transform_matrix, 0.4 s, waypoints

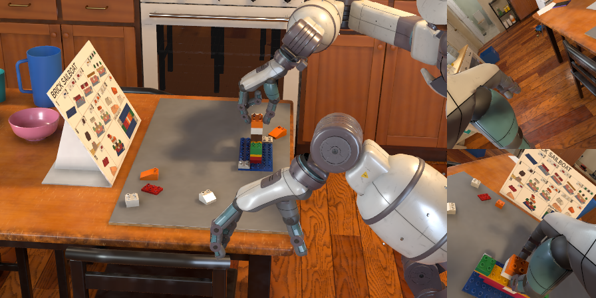R 640 -159 139, -1 0 -100, 100 -1 -1, 17, tips 22 31 153, 24 81 155, 9 56 78. L 621 594 229, 0 0 -100, -100 0 0, 119, tips 21 13 152, 30 -130 154, 6 -130 154. Base. Camera 632 1672 969, 5 -89 -45, -100 -6 1
right matrix: 0.012 1.000 -0.008 0.640 1.000 -0.012 0.000 -0.159 0.000 -0.008 -1.000 0.139; gripper: 0.017; thumb: 0.022 0.031 0.153; index: 0.024 0.081 0.155; middle: 0.009 0.056 0.078
left matrix: 0.000 -1.000 0.000 0.621 -1.000 0.000 0.000 0.594 0.000 0.000 -1.000 0.229; gripper: 0.119; thumb: 0.021 0.013 0.152; index: 0.030 -0.130 0.154; middle: 0.006 -0.130 0.154
base: 0.000 0.000 0.000

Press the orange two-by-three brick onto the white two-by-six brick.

right matrix: 0.012 1.000 -0.008 0.640 1.000 -0.012 0.000 -0.159 0.000 -0.008 -1.000 0.174; gripper: 0.026; thumb: 0.022 0.025 0.153; index: 0.023 0.088 0.155; middle: 0.009 0.053 0.087
left matrix: 0.001 -1.000 0.000 0.621 -1.000 -0.001 0.000 0.593 0.000 0.000 -1.000 0.230
